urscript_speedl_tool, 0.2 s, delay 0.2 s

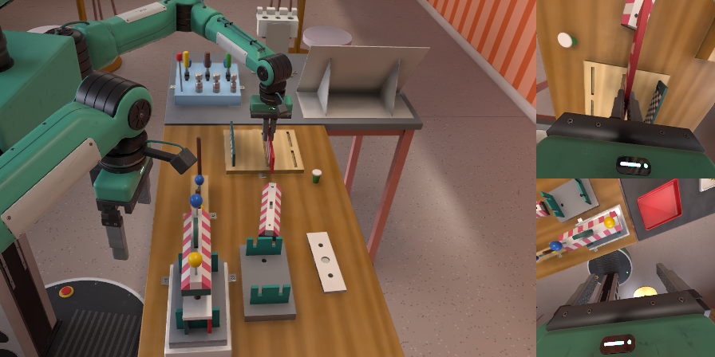R -172 532 524, 0 100 0, -8 0 -100, 110. L 53 773 1130, -1 100 1, -100 -1 -10, 6. Base. Camera 890, 4 63 77, 100 -7 0

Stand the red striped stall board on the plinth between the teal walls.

speedl(in_tool([-0.001, 0.002, 0.000, 0.00, 0.00, 0.00]), a=5) # right
rq_move(0) # right
speedl(in_tool([0.243, 0.012, -0.025, 0.00, 0.00, 0.00]), a=5) # left
rq_move(254) # left
set_base([0.000, 0.000, 0.00])
